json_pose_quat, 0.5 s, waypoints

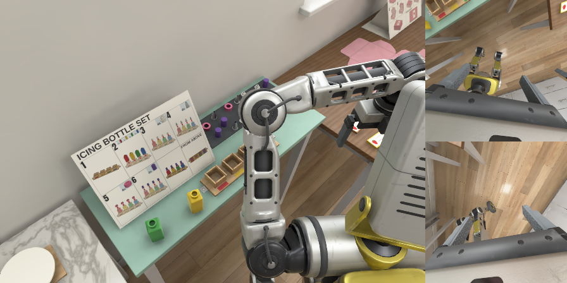R 238 -440 179, 0 0 -100, -35 -94 0, 110. L 274 -54 380, 0 0 -100, 0 -100 0, 110. Base. Camera -146 349 947, 61 -4 -79, -6 -100 0
{"right": {"position": [0.238, -0.440, 0.179], "rotation": [0.002, 0.984, -0.176, 0.001], "gripper": 0.110}, "left": {"position": [0.274, -0.054, 0.380], "rotation": [0.000, 1.000, 0.000, 0.000], "gripper": 0.110}, "base": [0.000, 0.000, 0.000]}

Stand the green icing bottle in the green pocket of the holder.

{"right": {"position": [0.240, -0.440, 0.178], "rotation": [0.000, 0.984, -0.179, 0.001]}, "left": {"rotation": [0.000, 1.000, 0.000, -0.001]}, "base": [0.123, -0.012, -0.189]}
